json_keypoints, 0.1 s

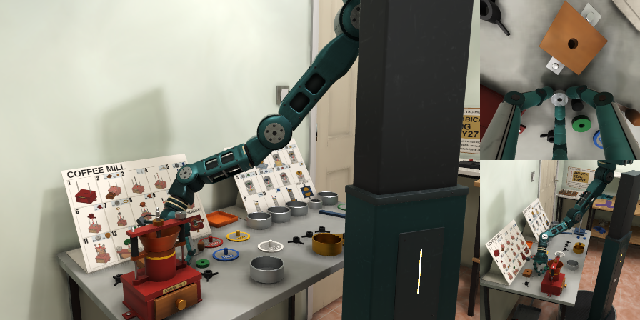R 208 466 16, 0 0 -100, 50 -87 0, 26, tips 0 -22 152, 19 11 152, -18 10 152. Base. Camera -766 576 481, 94 -29 -18, -30 -95 -2
{"arm": {"points": [207.7, 467.0, 135.5, 196.1, 486.7, 15.4, 219.1, 446.3, 15.6], "thumb": [0.0, -22.2, 152.4], "index": [18.6, 10.8, 151.8], "middle": [-18.1, 10.4, 152.4]}, "base": [0.0, 0.0, 0.000]}

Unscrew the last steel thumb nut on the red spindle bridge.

{"arm": {"points": [207.7, 467.1, 149.4, 193.8, 490.8, 29.3, 221.3, 442.5, 29.4], "thumb": [0.0, -26.3, 152.3], "index": [22.1, 13.4, 151.8], "middle": [-22.8, 13.3, 152.4]}, "base": [-0.1, 0.0, 0.000]}
